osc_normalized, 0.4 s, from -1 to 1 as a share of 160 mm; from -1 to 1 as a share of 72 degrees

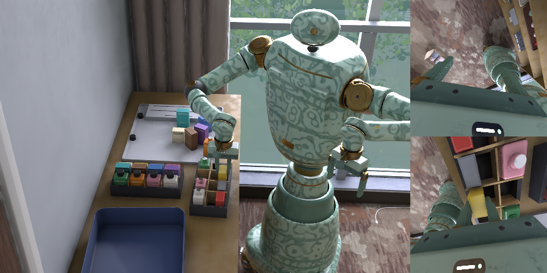R 430 -73 89, 0 0 -100, 68 -73 0, 30. L 284 358 217, 0 0 -100, 0 -100 0, 110. Base. Camera 1517 1092 1352, -53 -62 -57, -76 65 0

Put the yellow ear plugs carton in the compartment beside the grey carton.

[-0.004, 0.006, -0.159, 0.000, 0.000, 0.000, 0.51, 0.000, 0.000, 0.000, 0.000, 0.000, 0.000, -1.00, 0.000, 0.000, 0.000]
